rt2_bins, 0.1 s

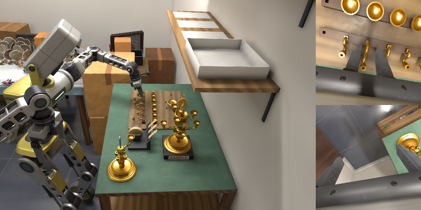R 280 -319 349, 0 0 -100, 0 100 0, 110. L 384 491 83, 28 7 -96, 25 -97 0, 28. Base. Camera 735 -818 966, -14 80 -58, 98 21 5

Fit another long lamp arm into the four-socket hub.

0 128 128 128 128 128 128 0 128 128 128 128 128 128 189 128 128 128
